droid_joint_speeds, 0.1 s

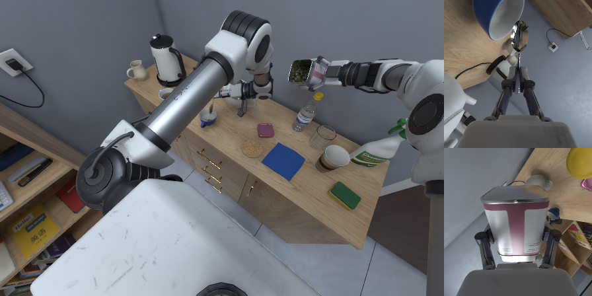R joints 116 -20 53 82 -58 -164, 719 139 283, 14 87 -48, -62 -29 -72, 73. L joints 108 0 77 -58 -84 100, 543 431 145, -39 85 -35, -68 -1 74, 6. Torso joints 697. Camera 110 43 673, 39 31 -87, 63 -78 0

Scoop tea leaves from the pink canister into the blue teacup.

[0.01, 0.00, 0.01, 0.00, 0.00, -0.01, 0.38, 0.46, 0.08, -0.16, 0.76, -0.08, 0.26, 1.00, -0.001]
